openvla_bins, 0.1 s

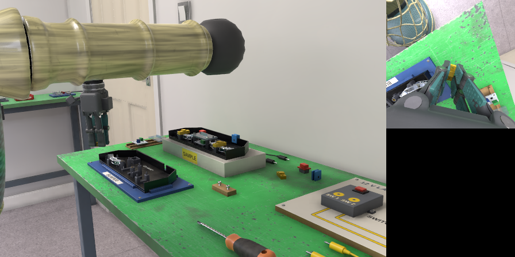R -285 34 1201, 4 97 23, 22 -23 95, 13. Camera 350, -4 -97 -22

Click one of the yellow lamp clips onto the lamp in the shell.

136 128 114 126 101 122 1
